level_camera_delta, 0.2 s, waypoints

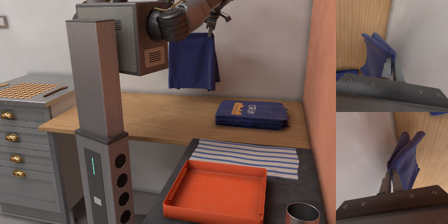R 229 211 1913, -8 84 54, -27 50 -82, 7. L 20 214 1980, 15 87 47, 27 -50 82, 7. Base. Camera 628, -1 33 94, 100 4 0

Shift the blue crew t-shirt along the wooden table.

R500500500500500500501 L500500500500500500501 B500500500
